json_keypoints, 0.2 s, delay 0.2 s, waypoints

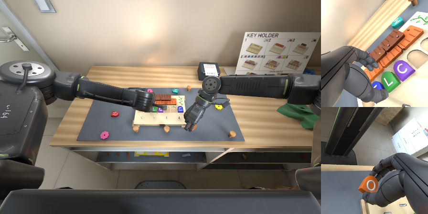R 384 -146 67, 0 -1 -100, -74 68 -1, 31, tips 13 19 104, 20 62 105, 5 62 105, -8 34 50, -18 33 45. L 502 43 61, 6 1 -100, -100 8 -6, 46, tips 13 -11 104, 20 -68 105, 6 -71 106, -8 -34 54, -18 -33 49. Base. Head 0 54. Camera 128 -2 565, 59 0 -81, 0 -100 0
{"right": {"points": [383.3, -144.9, 186.5, 402.3, -162.7, 66.7, 365.0, -128.3, 66.4], "thumb": [12.9, 18.6, 104.2], "index": [19.6, 62.3, 105.3], "middle": [4.6, 61.6, 105.0], "ring": [-8.3, 33.7, 50.2], "little": [-17.7, 33.0, 44.8]}, "left": {"points": [494.9, 42.0, 181.0, 468.6, 45.3, 59.4, 534.6, 40.2, 63.0], "thumb": [12.6, -10.6, 104.3], "index": [19.6, -67.9, 105.3], "middle": [5.6, -71.2, 105.6], "ring": [-8.4, -34.0, 54.5], "little": [-18.3, -32.6, 49.2]}, "base": [0.0, 0.0, 0.000], "head": [0.001, 0.941]}

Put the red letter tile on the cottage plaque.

{"right": {"points": [428.7, -104.3, 192.7, 427.0, -122.1, 72.6, 430.2, -86.1, 72.7], "thumb": [14.7, 39.5, 98.0], "index": [18.2, 49.7, 102.5], "middle": [5.4, 50.5, 101.1], "ring": [-8.3, 34.3, 48.1], "little": [-17.8, 34.3, 43.2]}, "left": {"points": [489.0, 135.6, 185.9, 466.1, 160.4, 66.3, 511.6, 113.7, 65.6], "thumb": [12.4, -10.5, 104.3], "index": [19.5, -68.1, 105.3], "middle": [5.5, -68.8, 105.6], "ring": [-8.4, -33.9, 55.6], "little": [-18.1, -32.6, 49.3]}, "base": [0.4, -0.1, 0.001]}
